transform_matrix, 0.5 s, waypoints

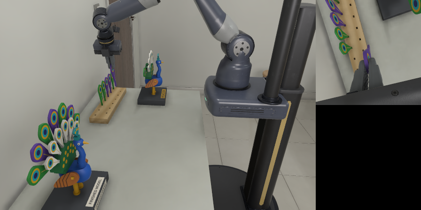R 601 -3 1026, -1 -31 -95, -100 3 0, 5. Base. Camera 297 1065 1392, 8 -88 -46, -100 -9 0
matrix: -0.026 -1.000 -0.011 0.601 -0.950 0.028 -0.311 -0.003 0.311 0.002 -0.950 1.026; gripper: 0.005
base: 0.000 0.000 0.000

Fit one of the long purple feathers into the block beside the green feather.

matrix: 0.000 -1.000 -0.003 0.488 -0.730 0.002 -0.684 -0.069 0.684 0.003 -0.730 1.056; gripper: 0.006
